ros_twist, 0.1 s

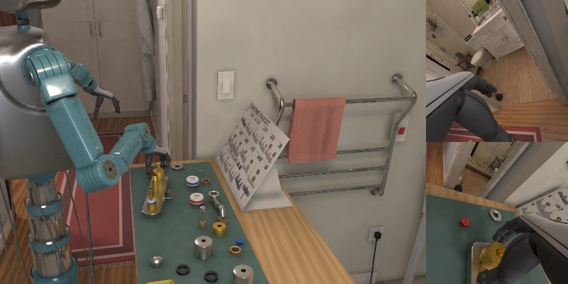R 392 -121 62, 0 0 -100, 93 36 0, 61, tips 15 9 125, 24 85 126, 7 84 125. L 372 336 162, 0 0 -100, -98 -20 0, 96, tips 15 12 123, 21 -106 124, 4 -106 125. Base. Camera -210 -1383 780, 52 76 -39, 83 -55 2

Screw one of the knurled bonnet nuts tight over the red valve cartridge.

right_twist: {linear: {x: 0.000, y: -0.003, z: -0.001}, angular: {x: -0.03, y: -0.01, z: 1.88}}
right_gripper: {position: 0.046}
right_thumb: {thumb_x: 0.000, thumb_y: 0.079, thumb_z: -0.009}
right_index: {index_x: 0.000, index_y: -0.044, index_z: 0.001}
right_middle: {middle_x: -0.008, middle_y: -0.049, middle_z: 0.000}
left_twist: {linear: {x: 0.000, y: 0.000, z: 0.000}, angular: {x: 0.00, y: 0.00, z: 0.00}}
left_gripper: {position: 0.096}
left_thumb: {thumb_x: 0.000, thumb_y: 0.000, thumb_z: 0.000}
left_index: {index_x: 0.000, index_y: 0.000, index_z: 0.000}
left_middle: {middle_x: 0.000, middle_y: 0.000, middle_z: 0.000}
cmd_vel: {linear: {x: -0.001, y: -0.003}, angular: {z: -0.01}}
